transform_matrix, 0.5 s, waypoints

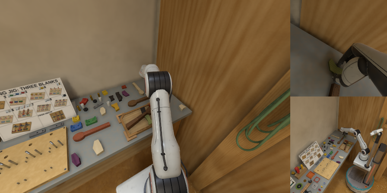R 674 -386 10, 0 -2 -100, -10 -99 2, 14, tips 21 41 176, 21 90 178, 10 62 94, -14 58 84, -31 58 76. Base. Camera 16 115 672, 66 -36 -66, -48 -88 0
matrix: 0.995 -0.099 0.001 0.674 -0.099 -0.995 -0.017 -0.386 0.003 0.017 -1.000 0.010; gripper: 0.014; thumb: 0.021 0.041 0.176; index: 0.021 0.090 0.178; middle: 0.010 0.062 0.094; ring: -0.014 0.058 0.084; little: -0.031 0.058 0.076
base: 0.000 0.000 0.000

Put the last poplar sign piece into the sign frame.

matrix: 0.995 -0.095 -0.001 0.669 -0.095 -0.995 -0.020 -0.375 0.001 0.020 -1.000 0.051; gripper: 0.000; thumb: 0.021 0.046 0.175; index: 0.022 0.086 0.177; middle: 0.009 0.063 0.090; ring: -0.014 0.060 0.080; little: -0.030 0.059 0.073
